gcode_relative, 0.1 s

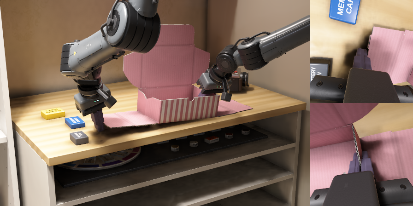R 414 -98 29, 60 6 -80, -2 -100 -9, 7. L 405 275 20, 25 -25 -93, -2 -97 26, 0. Base. Camera -918 840 527, 83 -47 -29, -50 -87 -1

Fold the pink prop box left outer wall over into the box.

T1 G91 G1 X0.0 Y0.2 Z0.0 A-1.4 B-0.1 C0.0 S0.0
T2 G91 G1 X-0.2 Y-2.3 Z4.9
